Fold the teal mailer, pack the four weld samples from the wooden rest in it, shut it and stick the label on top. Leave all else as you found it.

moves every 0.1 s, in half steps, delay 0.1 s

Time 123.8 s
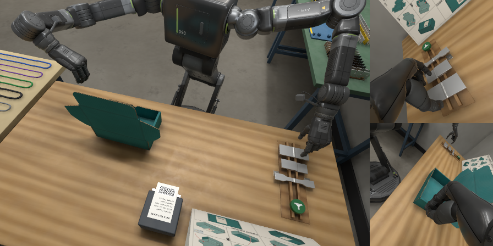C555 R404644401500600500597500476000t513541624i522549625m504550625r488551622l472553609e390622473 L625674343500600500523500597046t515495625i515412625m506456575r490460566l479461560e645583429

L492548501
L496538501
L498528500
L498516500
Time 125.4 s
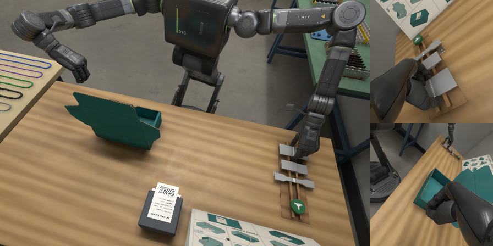C555 R404644401500600501597500476000t513541624i522549625m504550625r488551622l472553609e390622473 L623687343500600500522500597030t515485624i515425625m506456573r490460564l478461558e644586422

Lt502476495i503523494m500500497r500500497l501499498
Lm500500497l501499498
Lm500500497r500500497l500500498
Li502524494m500500497r500500497l500500498
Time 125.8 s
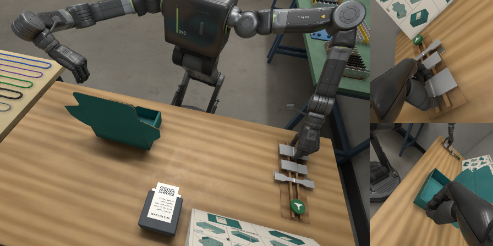C555 R404644400500600501597500476000t513541624i522549625m504550625r488551622l472553609e390622473 L623687343500600500522500597029t515485624i516426625m506456569r490460561l479460555e644586422

L498488500
L498472500m500500497r500499497l500499498
L496448501
L492426501t501477495m500500497l500499498
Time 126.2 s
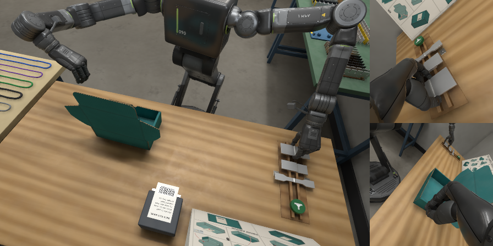C555 R404644400500600501597500476000t513541624i522549625m504550625r488551622l472553609e390622473 L623684343500600500522500597029t516485624i514426625m506456566r491459558l479460553e644585423

L478412505m500499498r499499499
L463406507
L437422510
L409454512t500477495m500500499r500498499e490474499
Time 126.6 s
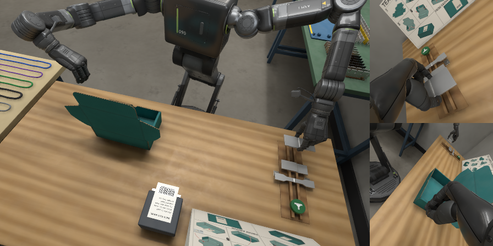C555 R404644401500600501597500476000t513541624i522549625m504550625r488551622l472553609e390622473 L618666344500600499522500597029t516485624i514426625m506455563r490459557l478459551e643578430

L387480515502502500500
L381492516
L383496515500502502500
L381496516
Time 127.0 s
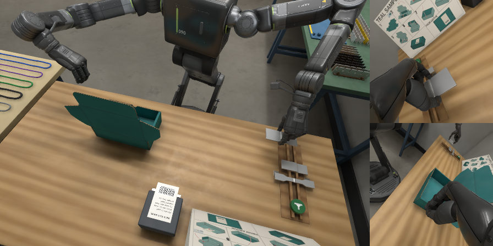C555 R404644401500600501597500476000t513541624i522549625m504550625r488551622l472553609e390621473 L596663347501600501523499597029t515485624i514426625m506455563r490457556l478459551e642576428

L383496515
L383496517
L383496517
L383496515500502500500
